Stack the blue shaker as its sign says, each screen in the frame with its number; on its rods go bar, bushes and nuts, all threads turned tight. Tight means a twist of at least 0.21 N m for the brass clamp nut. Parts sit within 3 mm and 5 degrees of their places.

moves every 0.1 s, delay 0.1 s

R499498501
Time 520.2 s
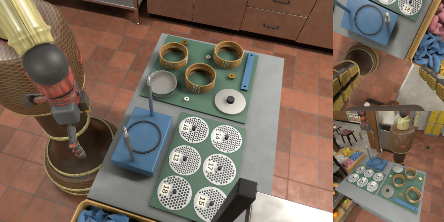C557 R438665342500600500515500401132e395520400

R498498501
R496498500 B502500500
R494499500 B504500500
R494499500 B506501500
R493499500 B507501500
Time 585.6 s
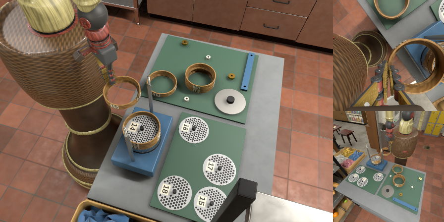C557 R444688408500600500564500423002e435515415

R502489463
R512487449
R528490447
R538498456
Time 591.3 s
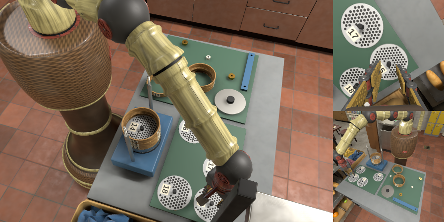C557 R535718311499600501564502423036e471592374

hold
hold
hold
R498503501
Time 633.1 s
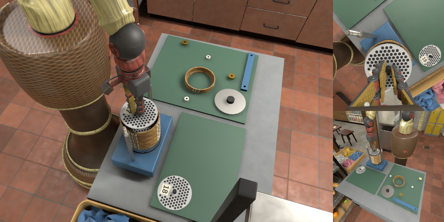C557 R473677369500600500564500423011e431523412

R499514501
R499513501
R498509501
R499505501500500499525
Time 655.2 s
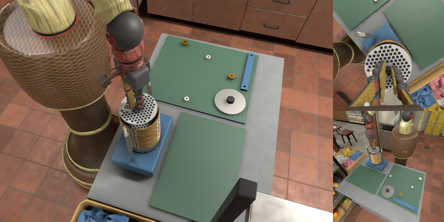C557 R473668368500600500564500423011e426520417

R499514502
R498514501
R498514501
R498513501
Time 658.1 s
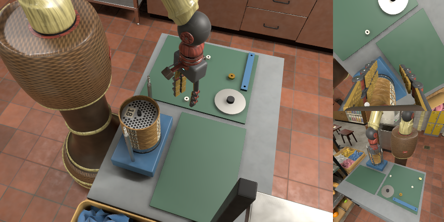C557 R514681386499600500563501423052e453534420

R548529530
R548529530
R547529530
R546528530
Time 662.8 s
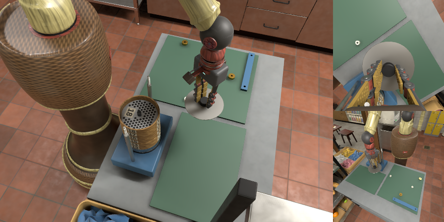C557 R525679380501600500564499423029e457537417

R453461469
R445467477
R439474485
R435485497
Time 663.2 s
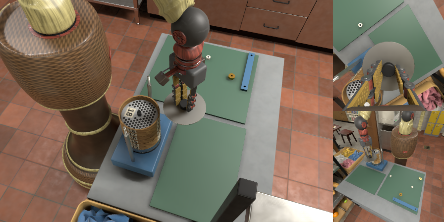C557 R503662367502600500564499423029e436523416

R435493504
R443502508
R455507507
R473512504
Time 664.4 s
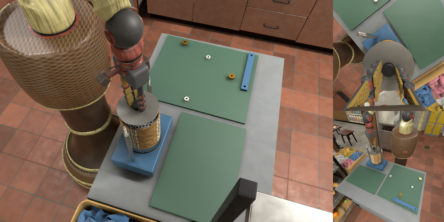C557 R473666368501600500564500423029e424519419

hold
R499498501
hold
hold
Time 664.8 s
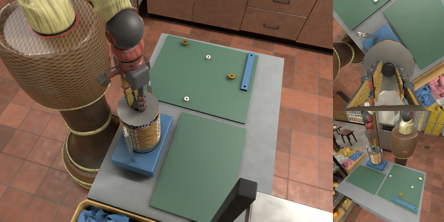C557 R473666368501600500564500423029e424519419

R499503502
R499507502
R499512502
R499512501
R498510501
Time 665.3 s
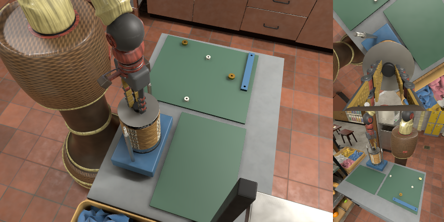C557 R474669369501600500564500423029e426521417

R498506501500500500523
R499501501
hold
hold
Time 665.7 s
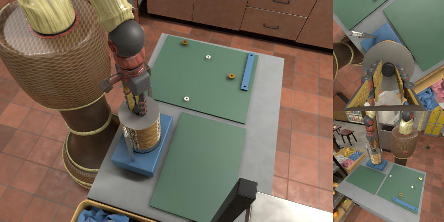C557 R473673369500600500564500423029e427522416

hold
hold
hold
hold
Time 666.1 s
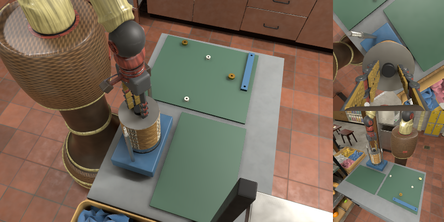C557 R474673369500600500564500423048e428522416

hold
hold
R499491501
R499483501
R503471500
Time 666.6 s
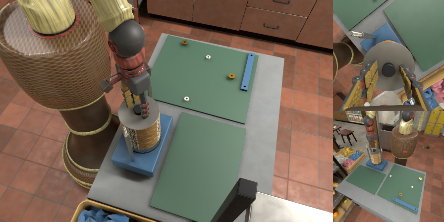C557 R473672369500600500564500423052e427522416

R509466501
R521474501
R532489504
R542506513500498500500
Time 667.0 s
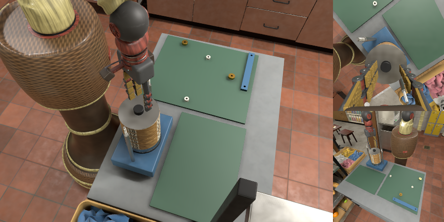C557 R478661369501600500564499423052e425518421

R548516524500496500500
R547522534500495500500
R544523539500494499500
R542523540500493499500
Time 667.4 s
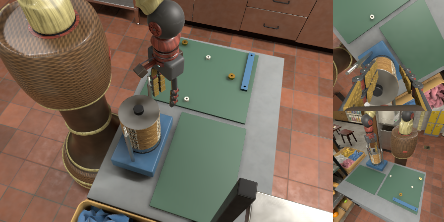C557 R497667377499600500567501426052e437523420

R542524540500492498500
R543525540501492498500
R543526540501492499500
R543526539500492499500
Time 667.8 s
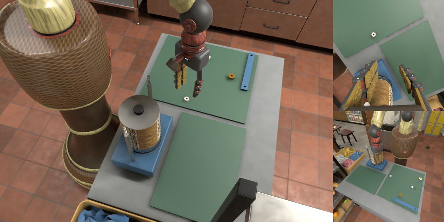C557 R515677393500600500574500433052e451531424

R543525540500492499500
R542524540501493499500
R542524540501493499500
R542525539500492498500
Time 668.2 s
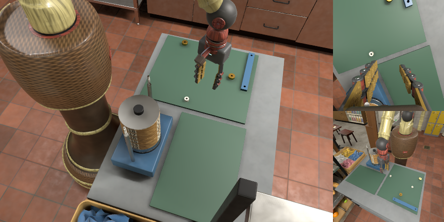C557 R534688409499600500581501442052e466541430

R543525540500492498500
R543525540501493499500
R543525540501493499500
R543525539500492498500
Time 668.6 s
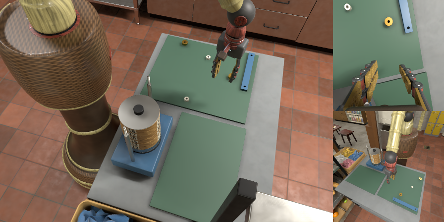C557 R552699425499600500587501451052e479555438

R542525539500492498500
R542525539500492499500
R542525539501493499500
R540523536501493499500
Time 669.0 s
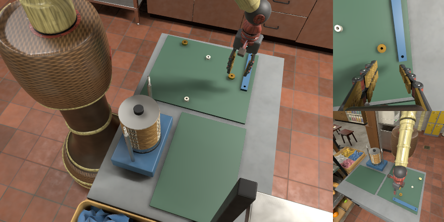C557 R572711443499600500592501462052e493576449

R535520532501494498500
R524514523500495498500
R514508514
R506502505
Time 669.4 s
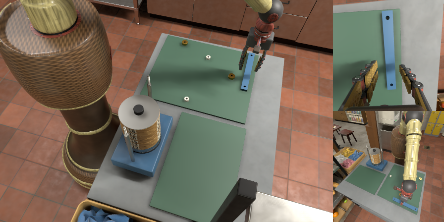C557 R585719455499600500595501469052e498589454

hold
hold
R499498500
hold
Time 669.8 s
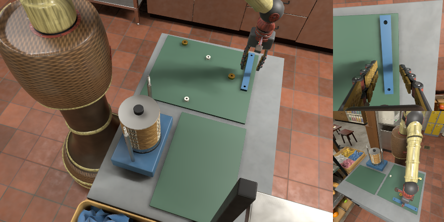C557 R587720456500600500595500469052e499591454

R499501501
R498506501
R497512501
R498517501
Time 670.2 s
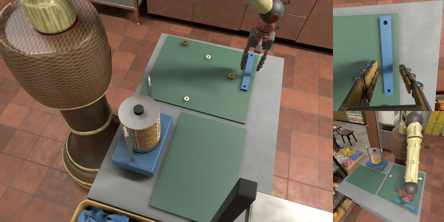C557 R587722457500600500595500469052e499593455

R498518501500500500460
R498515500500500500460
R499508500500500499460
R499502500
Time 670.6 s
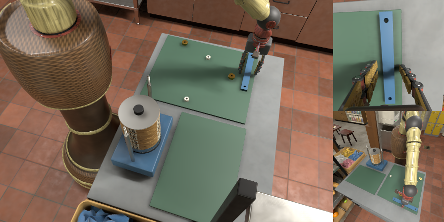C557 R586729457500600500595500469052e500598455

hold
R498498499500500500460
R498498499500500500462
hold
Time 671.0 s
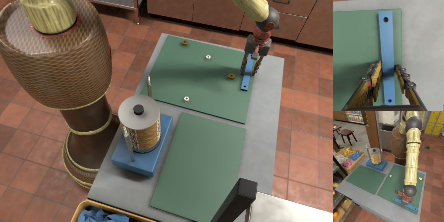C557 R586730457500600500595500469028e500598455

hold
R499498500
R499497500
R499491500
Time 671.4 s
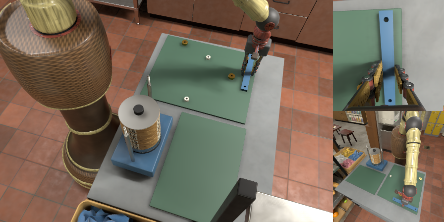C557 R586730457500600500595500469027e500598455

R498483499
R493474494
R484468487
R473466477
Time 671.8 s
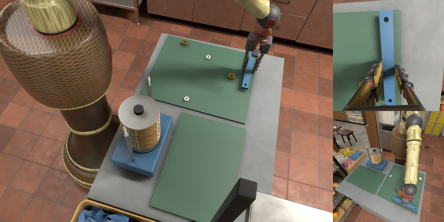C557 R586725456501600500595499469027e499593454

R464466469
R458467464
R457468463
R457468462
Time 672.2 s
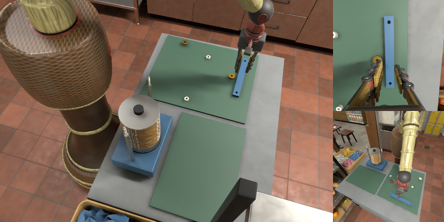C557 R572711445502600500595498469026e491573448

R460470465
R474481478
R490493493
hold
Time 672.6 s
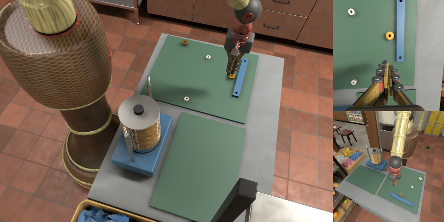C557 R557700431502600500595499469000e482557441

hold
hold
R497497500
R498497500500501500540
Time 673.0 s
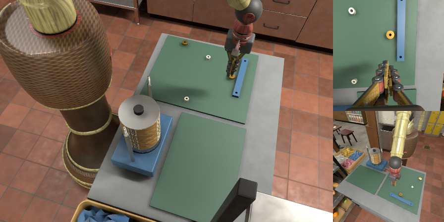C557 R558701431500600500595500469000e482558441

R501500503500509500540
R504503506500519500540
R506506509500529500540
R508506510500535500540
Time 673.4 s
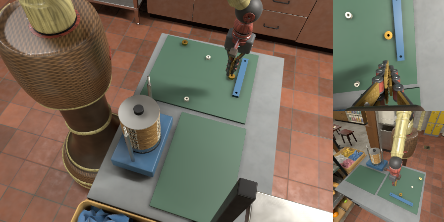C557 R558701432500600500590500457000e483559441

R508506510500538500540
R507506511500538500540
R507506511500538499533
R508506510500539499500
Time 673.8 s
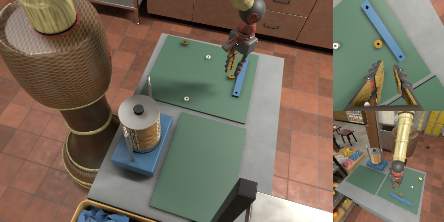C557 R563705437500600500551500414033e486564444

R507506510501539500500
R508506510501539500500
R507507511500538500500
R508506511500538499500
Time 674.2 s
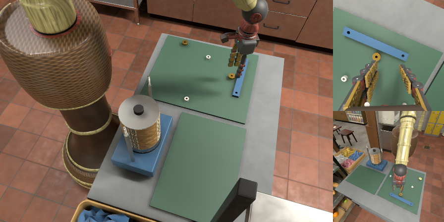C557 R566708440499600500504500400052e488567446

R508506510500538499500
R508506510500539499500
R508506510500539500500
R507506510500538500500
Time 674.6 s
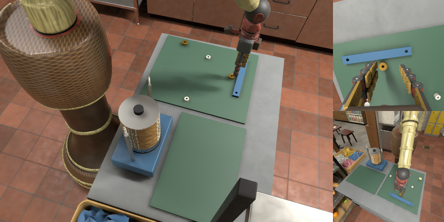C557 R570712445500600500451500413052e491572448

R508506510500538500500
R507507510500539499500
R508506510500539499500
R507506510501538499500
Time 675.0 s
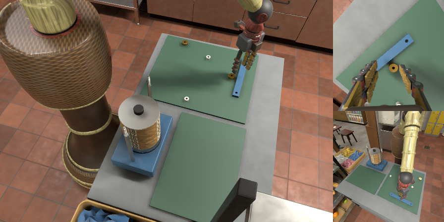C557 R574715449499600499412499452052e493577451

R508506511501538499500
R507507510500538500500
R507505509500535500500
R506504507500530500500
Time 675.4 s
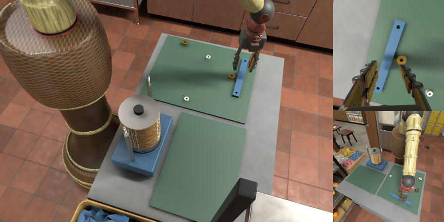C557 R577718453499600500400499505052e495582453

R503502505500519499500
hold
hold
hold
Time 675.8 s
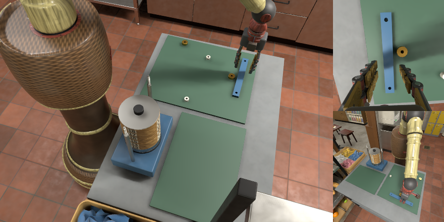C557 R579720456500600500406500533052e496584454

hold
hold
hold
R499498499
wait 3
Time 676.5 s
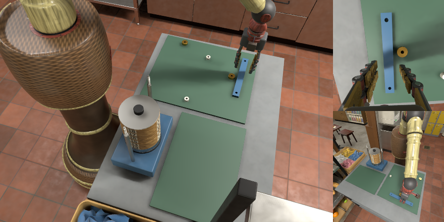C557 R579720455500600500406500533052e496585454

R498503499
R497509498
R497516498
R498518498500500500460
R498516499500500500460
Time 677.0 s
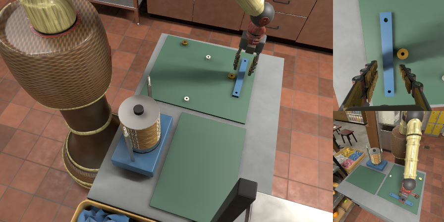C557 R579724455500600500406500533052e497587454

R498511499500500500460
R499505500
hold
R499498500500500499460
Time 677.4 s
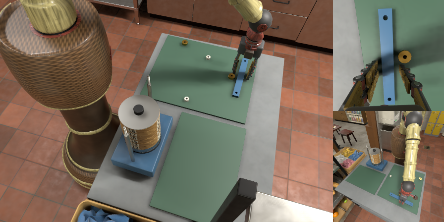C557 R579730455499600500406499533044e498592454

R499498500500500499460
hold
hold
R498491500
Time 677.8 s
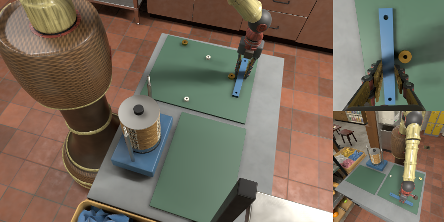C557 R579730455500600500406500533028e498592454

R497481499
R494464495
R487453489
R475451478
